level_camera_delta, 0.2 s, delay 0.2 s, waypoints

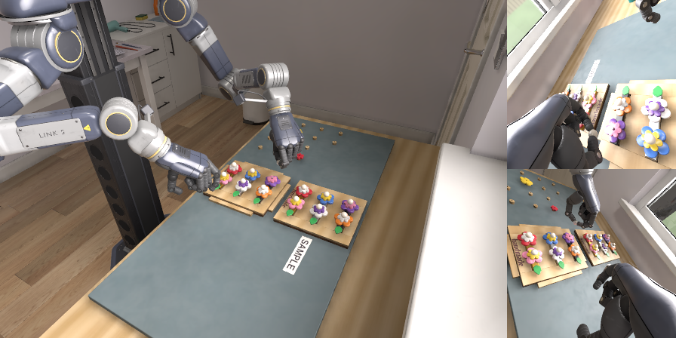R -148 487 577, 0 100 0, 99 -1 12, 39, tips 15 9 115, 15 84 117, 6 43 74, -10 41 65, -22 39 59. L 59 527 726, 0 100 0, -28 0 96, 2, tips 18 -34 106, 19 -57 108, 7 -45 62, -10 -42 56, -22 -41 51. Base. Camera 614, -2 60 80, 100 3 0

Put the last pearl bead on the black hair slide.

R494500492500501500501t499500500i500500500m500500500r500500502l501500500 L484514486499499500498t501497499i500504498m500501500r500500500l501501501 B499500500
